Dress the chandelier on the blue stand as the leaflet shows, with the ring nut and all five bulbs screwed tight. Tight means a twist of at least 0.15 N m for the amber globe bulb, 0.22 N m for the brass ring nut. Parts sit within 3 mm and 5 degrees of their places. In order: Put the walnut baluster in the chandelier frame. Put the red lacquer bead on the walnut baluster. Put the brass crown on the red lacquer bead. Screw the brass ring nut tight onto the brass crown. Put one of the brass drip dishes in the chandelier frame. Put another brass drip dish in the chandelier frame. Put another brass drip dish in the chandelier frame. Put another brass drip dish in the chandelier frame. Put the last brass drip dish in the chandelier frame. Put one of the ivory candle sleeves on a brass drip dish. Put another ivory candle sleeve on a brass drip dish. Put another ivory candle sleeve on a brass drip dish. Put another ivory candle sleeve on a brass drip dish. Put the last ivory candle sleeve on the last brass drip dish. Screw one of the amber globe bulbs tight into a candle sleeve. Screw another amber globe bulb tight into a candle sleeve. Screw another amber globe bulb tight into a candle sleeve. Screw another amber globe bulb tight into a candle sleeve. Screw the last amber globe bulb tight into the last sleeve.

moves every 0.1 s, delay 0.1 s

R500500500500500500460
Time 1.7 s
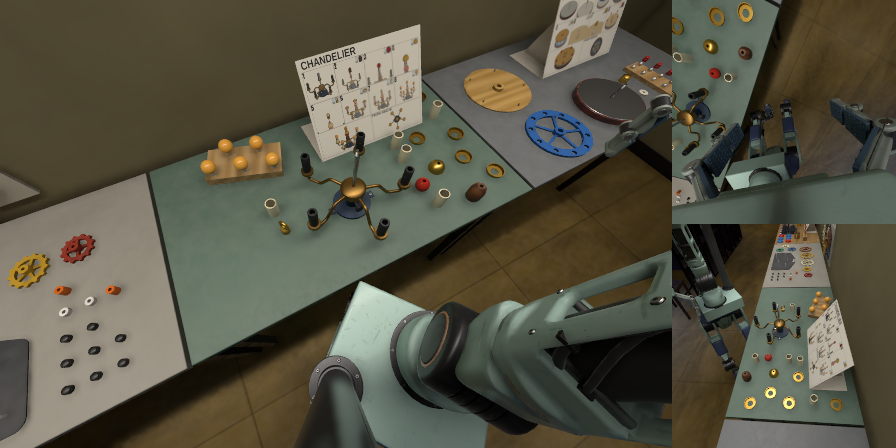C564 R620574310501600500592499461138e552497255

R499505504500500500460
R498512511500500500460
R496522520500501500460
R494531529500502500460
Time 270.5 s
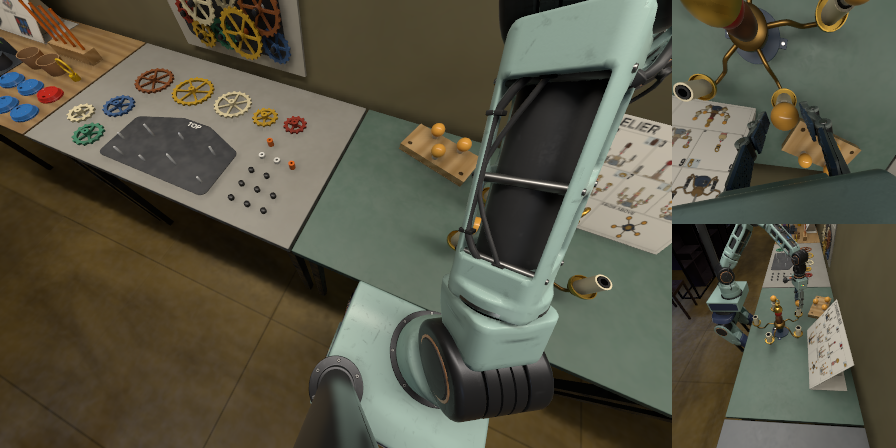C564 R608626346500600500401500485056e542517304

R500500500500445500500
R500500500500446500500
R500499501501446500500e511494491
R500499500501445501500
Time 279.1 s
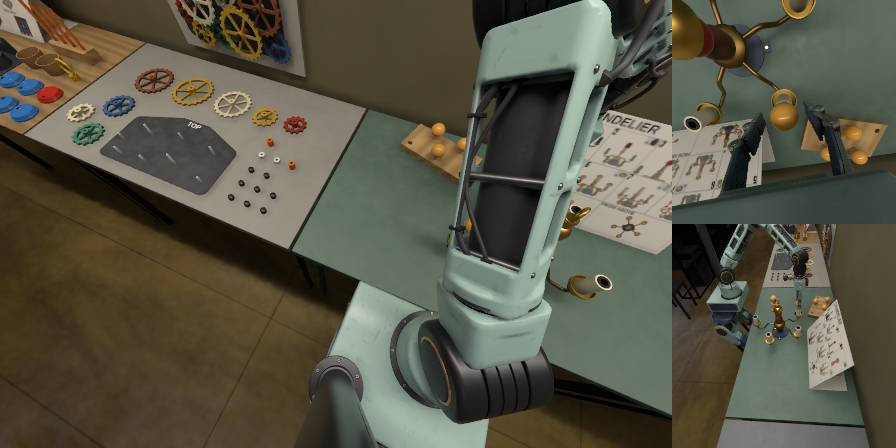C564 R608626346500600499402500520070e538520307

R500500500501446501500e512490489
R500500500500446500500
R500500500500446500500
R500500499500447500500
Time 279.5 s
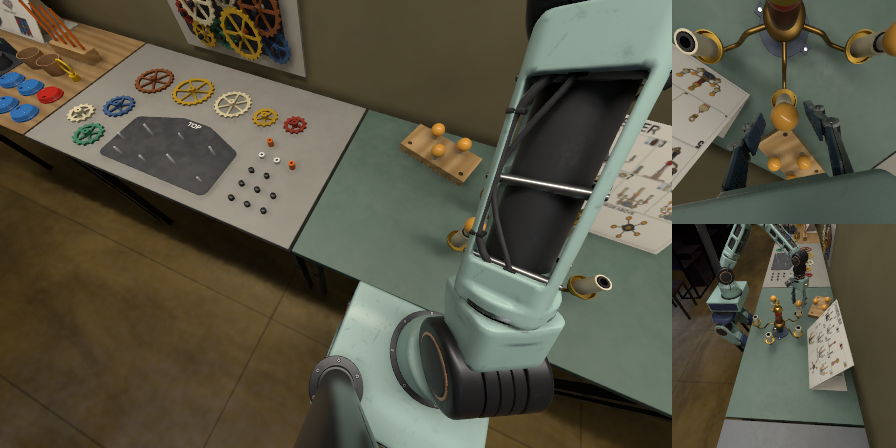C564 R608627346500600500418500443070e544516302

R500500500500447500500
R499500500500448501500
R500499500500446501500
R501500500501449500500
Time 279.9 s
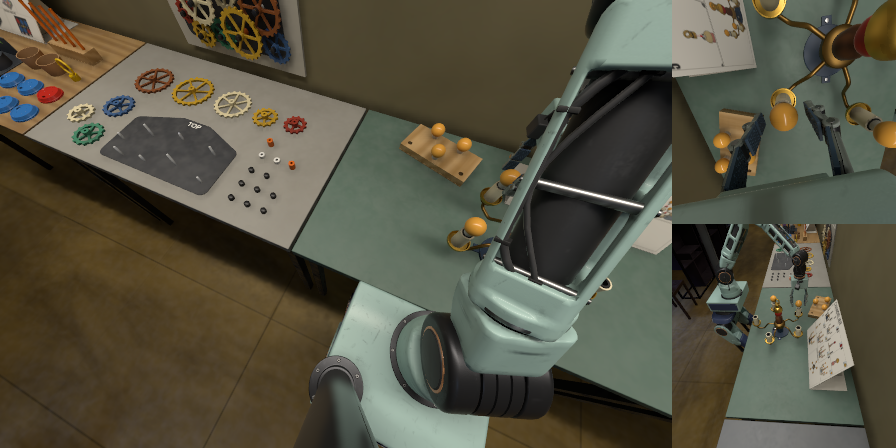C564 R608626346500600499484499401070e550512297

R500500500501458500500
R499498500500470500500
R500491500500482500500
R500481501501490499500
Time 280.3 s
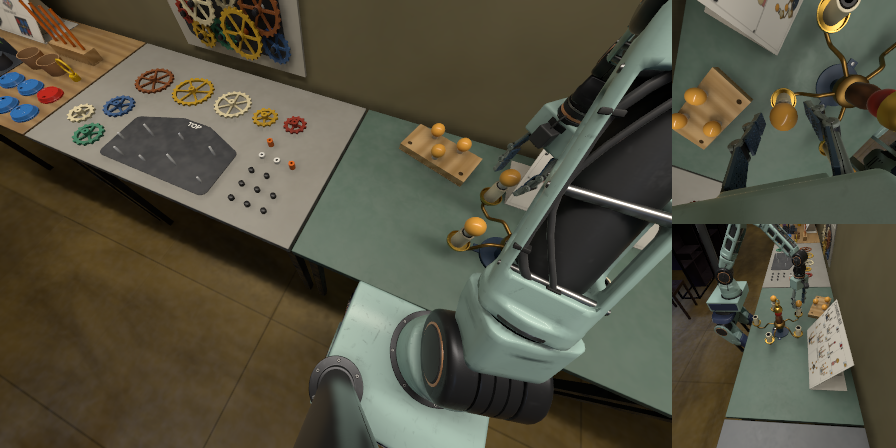C564 R608626346500600500540500408070e554510293

R498469505501491498500
R495461512501489497500
R492468525502487497500
R488480537502487497500
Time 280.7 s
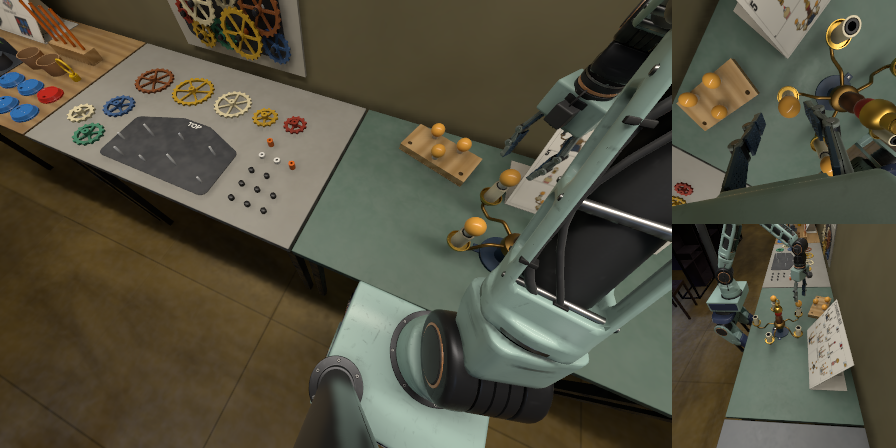C564 R607612350504600502554500416070e552507287

R485498545502487497500
R483510549502486497500
R483516550503485497500e495517527
R483517550504485497500
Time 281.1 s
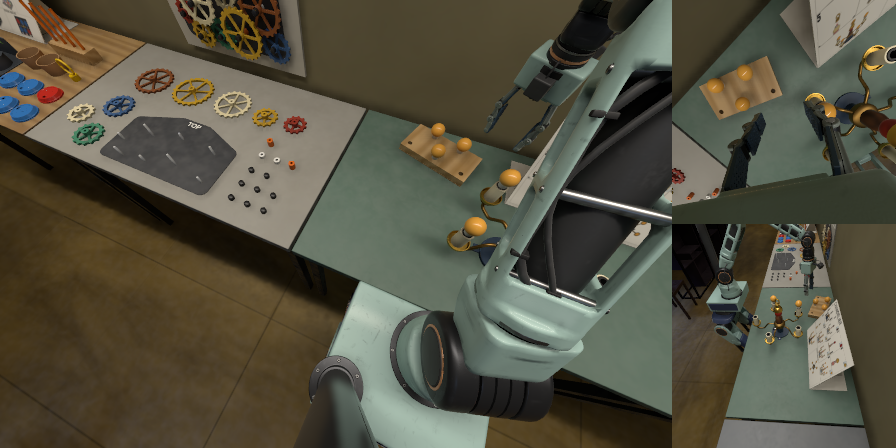C564 R599611369507600506570499429070e550510293

R483517549504485497500
R483517549505485497500
R483518549505486498500
R484518549505486498500
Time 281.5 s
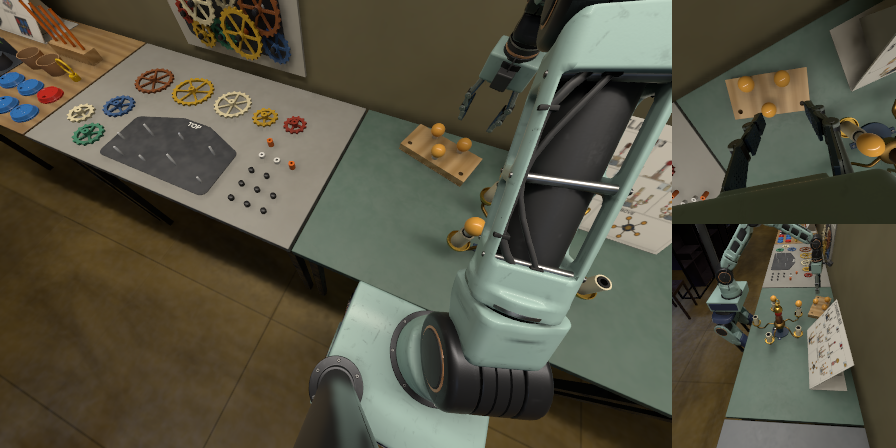C564 R591619390509599513585500447070e549519305

R485521547505485498500
R486525543505486498500
R490530531505488499500
R494534519504489499500
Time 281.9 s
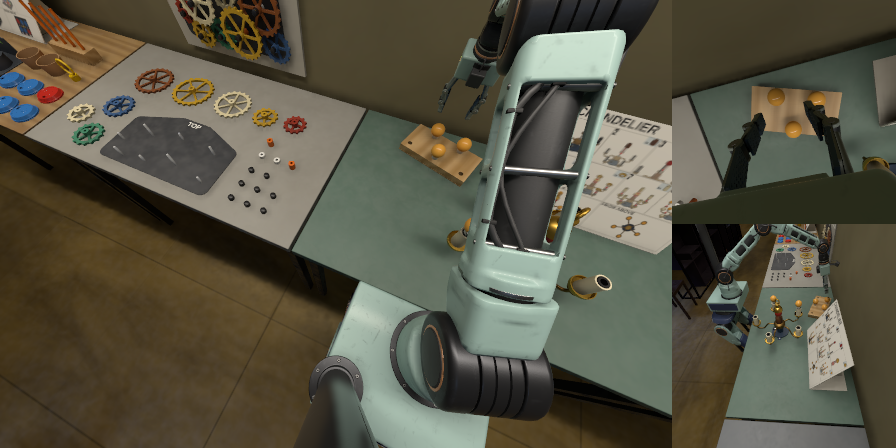C564 R584629409508598521594500466070e550530316

R498527508504492499500
R499519502503495500500
R500508500
R501503500500499500500
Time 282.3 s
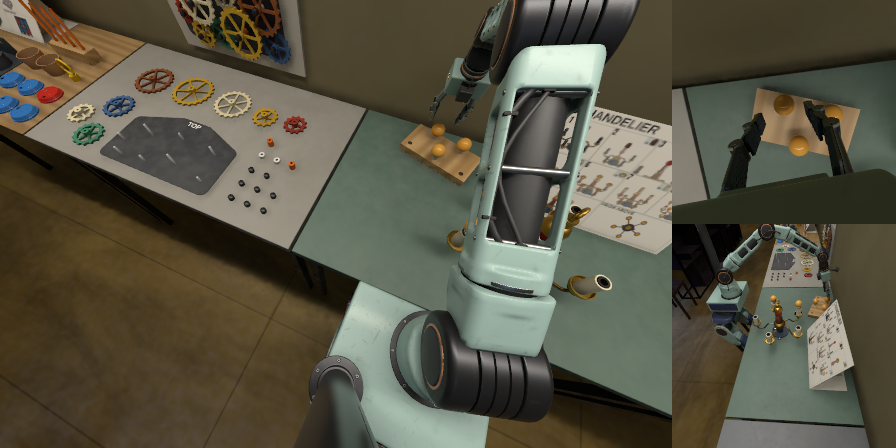C564 R583639413506597525597500476070e552535319

hold
hold
hold
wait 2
R500508501
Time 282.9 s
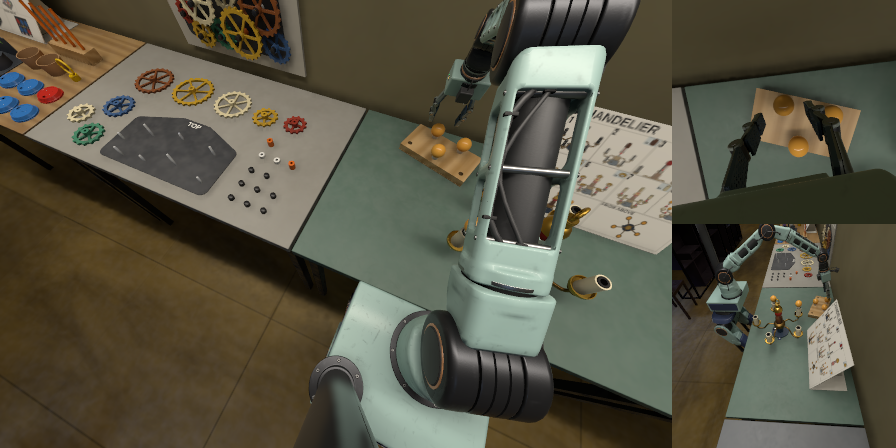C564 R583639413506597525597500476070e553536319

R500517503
R501526506
R502529508501500500500
R501525506
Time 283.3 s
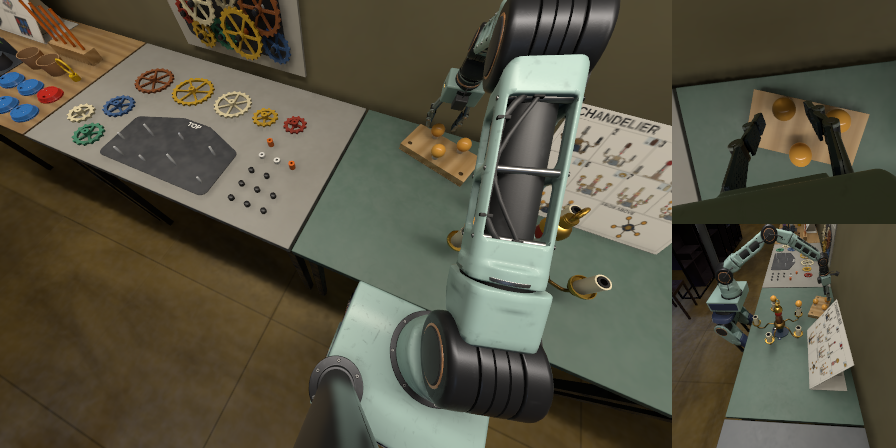C564 R583648415506597525597500476070e553540322

R501516504
R500507502
hold
hold
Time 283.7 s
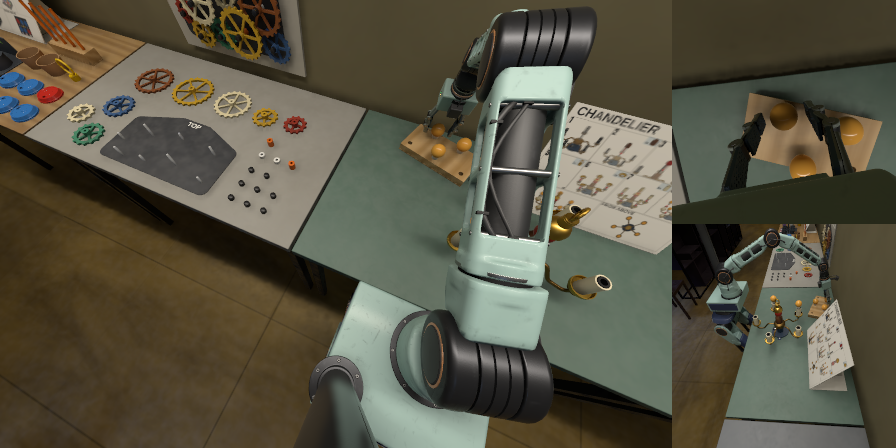C564 R584654416506597526597500476070e554545325

R500500500500500500469
hold
R500500500
hold
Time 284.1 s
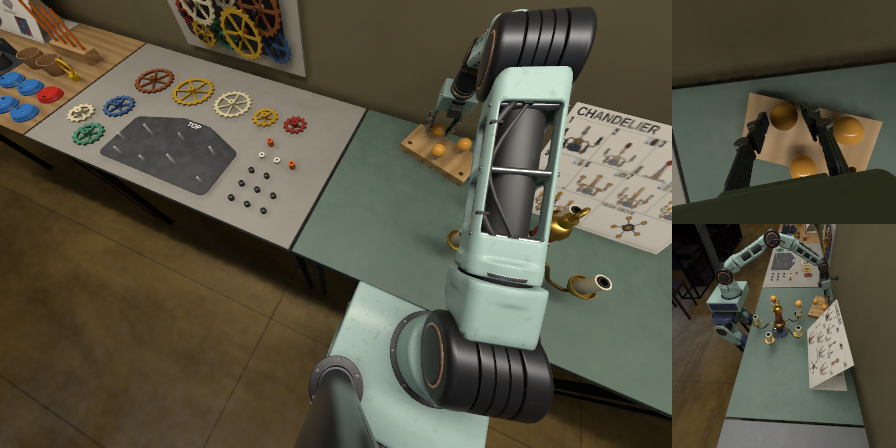C564 R584654416506596526597500476051e554545325

hold
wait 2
R500500500500500500494
hold
hold
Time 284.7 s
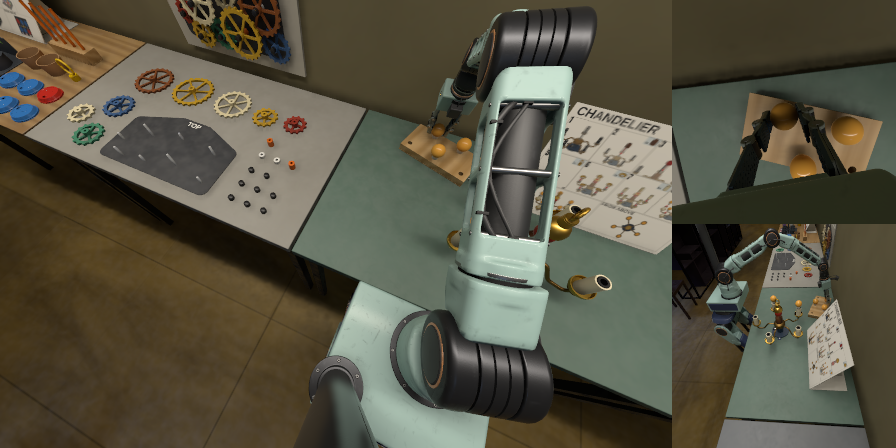C564 R584654416506596526597500476043e554545325

hold
hold
R500491500500502500500
R500480500500505500500
R501466498500508500500
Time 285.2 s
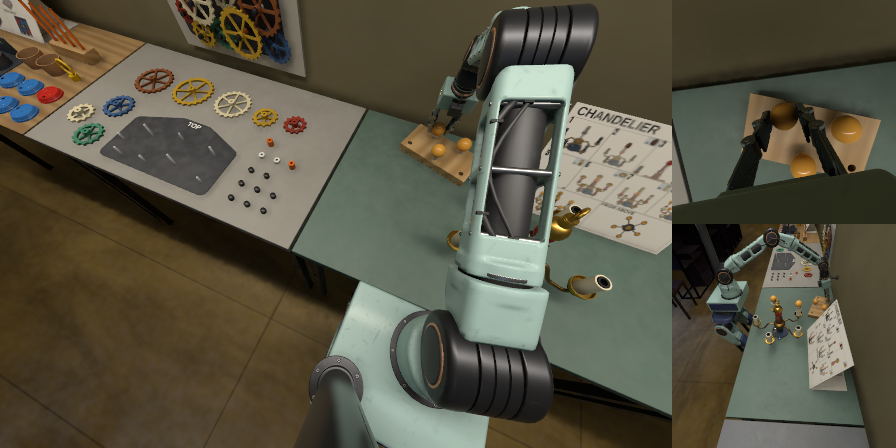C564 R583651416506596526597501474042e554544324

R503458495500510500500
R509454488500511500500
R515458480499512500500e491475484
R522466471499512500500
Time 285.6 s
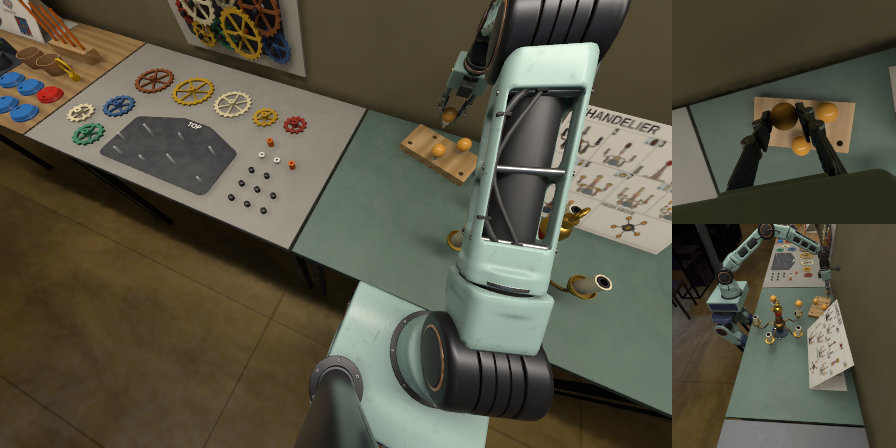C564 R586633412510596525592501460042e551535319

R525476464499512500500
R530485459499512500500
R531491457499513500500
R531494457499513500500
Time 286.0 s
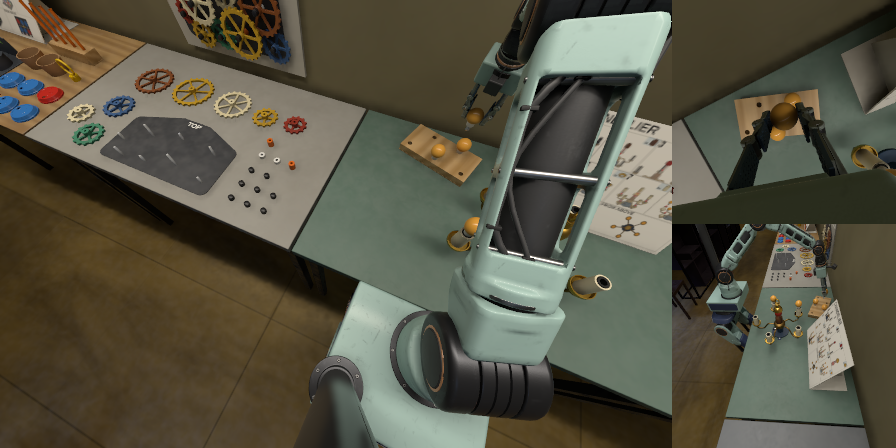C564 R598624397514596522583501444042e550524310

R530494457499512500500
R531493457500512500500
R531493456499513500500
R530494457499512500500
